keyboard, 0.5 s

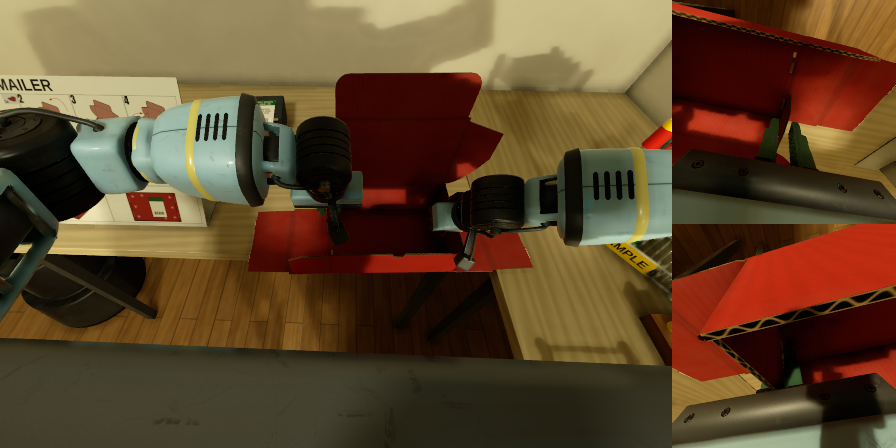R 236 511 346, 0 90 43, -100 0 0, 3. L -13 435 333, 1 95 32, -100 1 1, 15. Base. Head 2 56. Camera 1333, 0 83 56, 100 0 0

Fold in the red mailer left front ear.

R> f1 x1 L> a40 r7 s104 k10 e3 l11 x15
